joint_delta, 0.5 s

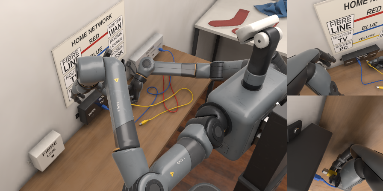R joints 47 16 -44 62 -86 66 -63, 546 182 59, -8 100 1, -14 0 -99, 5, tips 16 35 123, 24 57 125, 6 57 124, -14 43 56. L joints -41 90 77 123 110 -91 57, 399 381 347, -11 -41 -91, -91 -33 26, 96, tips 17 13 122, 29 -106 123, 6 -107 125, -18 -107 121. Torso joints 676. Base. Camera -242 761 1077, 52 -48 -71, -68 -73 0

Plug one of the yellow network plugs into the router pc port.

R526479504443510504475495t504525490i499485494m500489494r500500500 B500500500
